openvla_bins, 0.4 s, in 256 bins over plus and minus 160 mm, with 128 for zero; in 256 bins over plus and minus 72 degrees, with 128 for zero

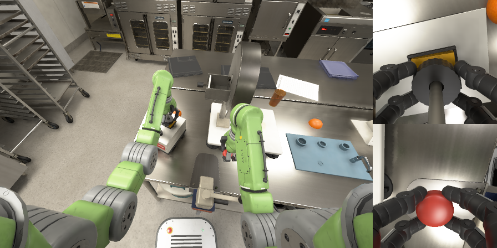R 184 131 658, 0 60 80, 1 80 -60, 15, tips 19 -15 146, 18 15 146, -18 17 145, -18 -17 146. L -94 -22 790, 0 60 80, 69 -58 43, 40, tips 21 28 147, 18 -28 146, -18 -24 146, -18 26 147. Base. Head 0 53. Camera 765, 0 -60 -80

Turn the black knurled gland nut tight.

128 128 128 128 128 128 0 128 128 128 128 128 128 128 128 128 128 128 128 128 128 128 128 128 128 92 126 130 128 128 127 129 128 123 128 128 132 128 128 128 128 128 128
